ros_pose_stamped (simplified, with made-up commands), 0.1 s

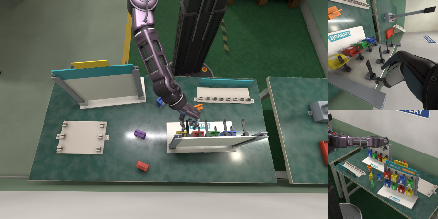R 615 -295 295, 65 -11 -75, 12 99 -4, 15, tips 13 20 105, 13 59 106, 5 36 63, -9 34 55, -18 33 50. Base. Camera 746 -446 920, -33 11 -94, 20 98 4
pose: {position: {x: 0.6150, y: -0.2951, z: 0.2952}, orientation: {x: 0.051, y: 0.934, z: -0.040, w: 0.351}}
gripper: {position: 0.0149}
thumb: {thumb_x: 0.0128, thumb_y: 0.0202, thumb_z: 0.1048}
index: {index_x: 0.0128, index_y: 0.0590, index_z: 0.1059}
middle: {middle_x: 0.0054, middle_y: 0.0365, middle_z: 0.0627}
ring: {ring_x: -0.0087, ring_y: 0.0338, ring_z: 0.0554}
little: {little_x: -0.0183, little_y: 0.0329, little_z: 0.0497}
base: {forward: 0.0000, left: 0.0000, turn_left: 0.000}

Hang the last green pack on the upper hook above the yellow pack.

pose: {position: {x: 0.6151, y: -0.2950, z: 0.2950}, orientation: {x: 0.051, y: 0.934, z: -0.040, w: 0.351}}
gripper: {position: 0.0464}
thumb: {thumb_x: 0.0123, thumb_y: -0.0021, thumb_z: 0.1054}
index: {index_x: 0.0143, index_y: 0.0820, index_z: 0.1060}
middle: {middle_x: 0.0038, middle_y: 0.0564, middle_z: 0.0969}
ring: {ring_x: -0.0097, ring_y: 0.0453, ring_z: 0.0870}
little: {little_x: -0.0182, little_y: 0.0359, little_z: 0.0718}
base: {forward: 0.0000, left: -0.0002, turn_left: 0.000}
